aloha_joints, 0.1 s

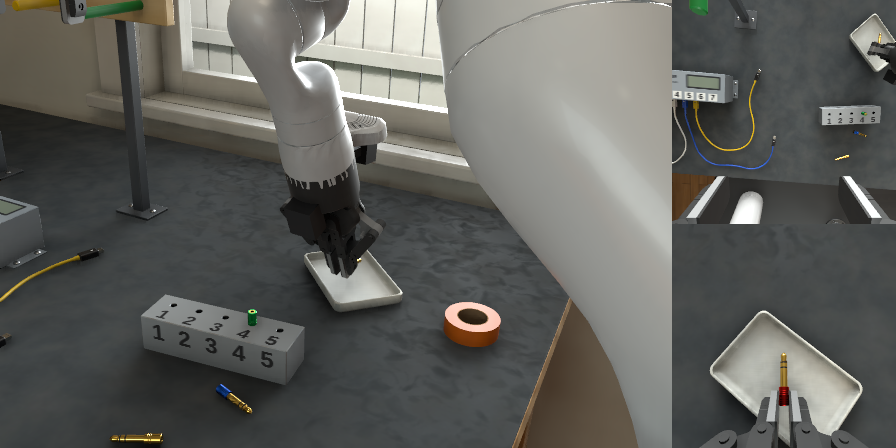R joints 29 43 -14 89 40 41 104, 584 -40 46, 36 -6 -93, -18 -98 0, 8. L joints -34 25 -83 81 25 95 134, 412 205 330, 0 0 -100, 0 -100 0, 85. Camera -90 -291 423, 85 32 -42, 37 -93 4
[-0.587, 0.440, -1.445, 1.416, 0.439, 1.656, 2.336, 1.00, 0.497, 0.744, -0.237, 1.553, 0.690, 0.714, 1.813, 0.09]

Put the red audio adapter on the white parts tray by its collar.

[-0.587, 0.441, -1.445, 1.416, 0.439, 1.656, 2.336, 1.00, 0.504, 0.759, -0.227, 1.561, 0.701, 0.693, 1.798, 0.00]
